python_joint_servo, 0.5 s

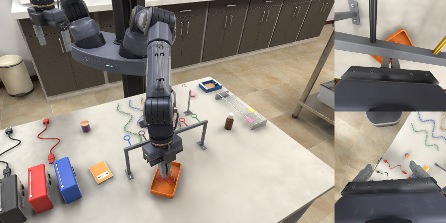R joints -46 40 -11 78 -9 75 40, 443 49 305, 0 0 -100, 0 100 0, 110. L joints 32 65 0 41 -25 56 36, 598 556 40, 9 15 -98, -84 54 0, 5. Torso joints 502. Camera 991 717 617, -73 -30 -62, -40 92 3
right.servo_j([-0.803, 0.690, -0.198, 1.370, -0.160, 1.306, 0.696])
right.gripper.move(0.110)
left.servo_j([0.551, 1.127, -0.005, 0.715, -0.439, 0.986, 0.621])
left.gripper.move(0.005)
torso.move(0.502)

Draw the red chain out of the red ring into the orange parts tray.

left.servo_j([0.552, 1.127, -0.004, 0.715, -0.438, 0.988, 0.619])
left.gripper.move(0.026)
